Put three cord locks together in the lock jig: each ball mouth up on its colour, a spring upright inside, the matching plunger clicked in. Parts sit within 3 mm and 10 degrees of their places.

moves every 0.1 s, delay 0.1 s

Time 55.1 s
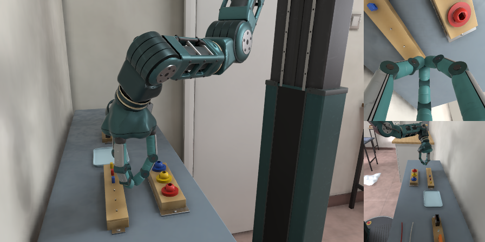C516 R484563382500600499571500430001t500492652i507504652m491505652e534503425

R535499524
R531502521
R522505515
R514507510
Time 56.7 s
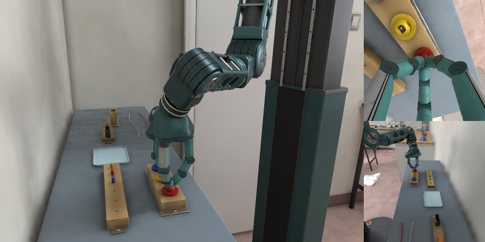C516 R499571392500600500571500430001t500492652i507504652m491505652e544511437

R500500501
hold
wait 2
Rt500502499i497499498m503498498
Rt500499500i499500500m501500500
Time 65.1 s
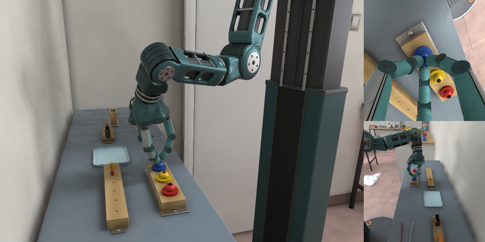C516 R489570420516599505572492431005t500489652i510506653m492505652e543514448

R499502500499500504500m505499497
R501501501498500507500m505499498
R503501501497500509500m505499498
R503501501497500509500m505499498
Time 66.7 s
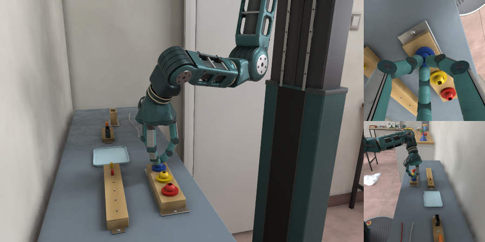C516 R490571420502600501573499431005t500489653i509505652m491505652e549515453

Rm505498498
Rt500503498i496497498m504499499
Rt500501500i499499500m501500500
Rt500499500i501500500m499500500
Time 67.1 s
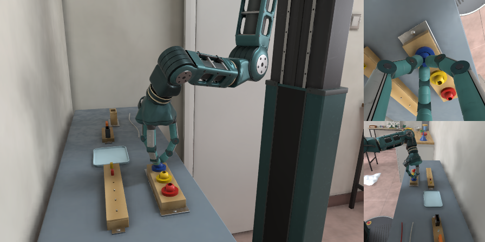C516 R490571420502600501573499431006t500488653i510506653m490506653e549515453

Rt500499500i501501500m499501500
Rt500498500i502501500m498501500
Rt500497500i502501500m498501500
Rt500496500i503502500m497502500
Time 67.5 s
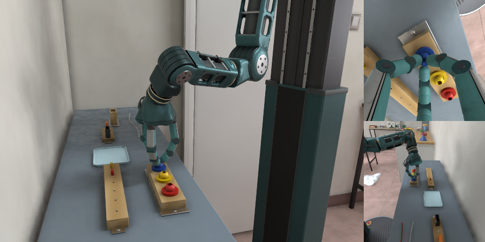C516 R490571420502600501573499431011t500486653i512507653m489507653e549515453

Rm497502500
Ri502501500
hold
R500498500
R500495500
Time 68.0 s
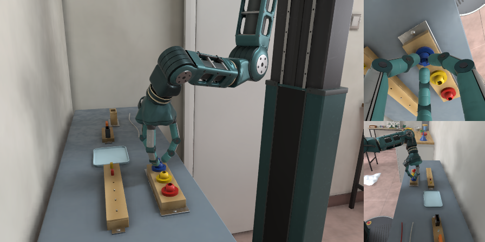C516 R490571420502600501573499431017t500483653i514508653m486508653e549515453

R500492499501500501500
R502491498503500504500
R504492497506500507500
R506494496507501508500
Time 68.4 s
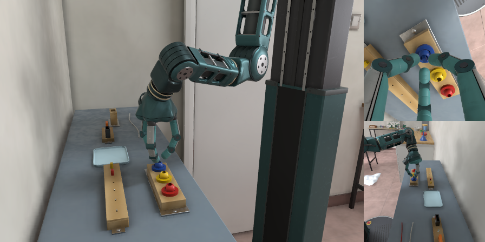C516 R490568420500600503573502431017t500483653i514508653m486508653e550515453

R507494494508501509500
R507494494508500509500
R507496494507500509500
R506499495507501509500
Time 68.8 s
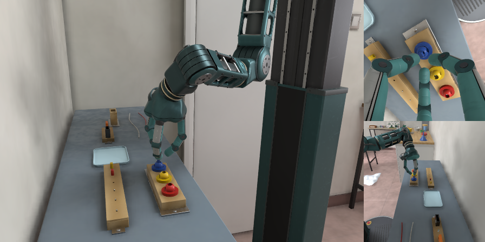C516 R493565418485598515570521432017t500483653i514508653m486508653e552515451

R505500496507501507500
R503501497504500504500
R501501499
hold
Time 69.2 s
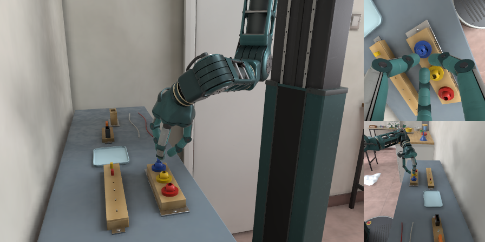C516 R494565417477595522568532434017t500483653i514508653m486508653e552515450

hold
R500506501
R500511500
R500512500
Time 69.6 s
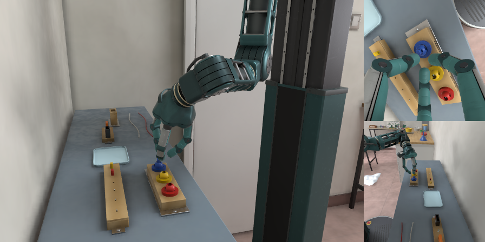C516 R494566417477595522568532434017t500483653i514508653m486508653e552515450

R500510499
R500509500
R500508500
R500509500
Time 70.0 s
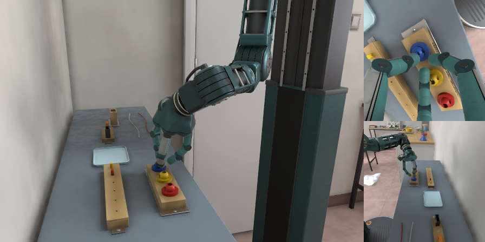C516 R494570417477595522568532434017t500483653i514508653m486508653e552515449

R500511501
R500511501t500501500
hold
hold
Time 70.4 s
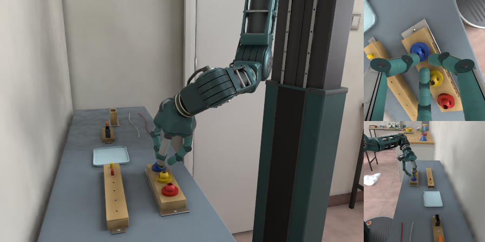C516 R494570417475594523567534434018t500482652i514508653m486508653e552515449

R500506501
R500502501499500497500
R500498501t500502501
R500495501
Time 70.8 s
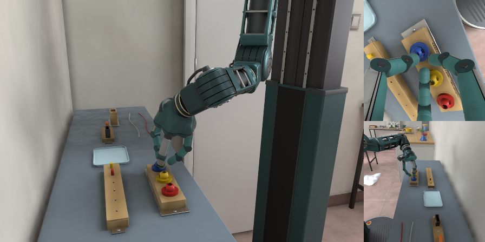C516 R494570417476594523567533434017t500482652i514508653m486508653e552515449

R499489501
R496485501t500499500
R485485503497500498500
R473487505495500495500
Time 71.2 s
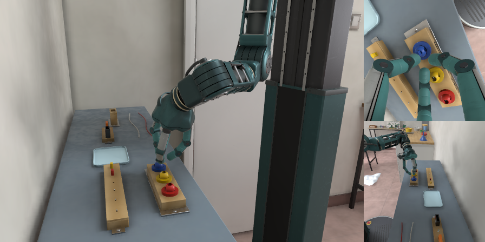C516 R493566417477595522568532434016t500484653i514508653m486508653e552515449

R463492507494500494500
R458497507494500494500
R457502508494500494500
R458503508494500494500
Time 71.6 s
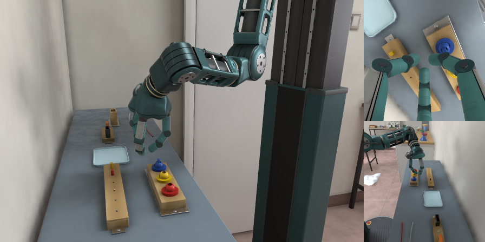C516 R480563419485598514570520431017t500483653i514508653m486508653e545514447

R461506507494500494500
R465508506494500494500
R475510505494500495500
R485510503494500495500
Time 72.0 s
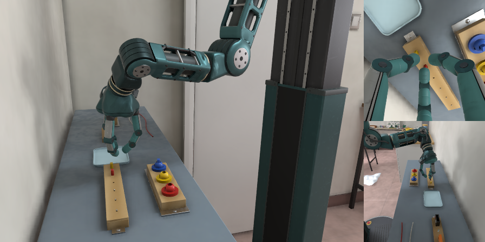C516 R463565422495600506571507430017t500483653i514508653m486508653e533510444

R494507502
hold
R501500500
hold
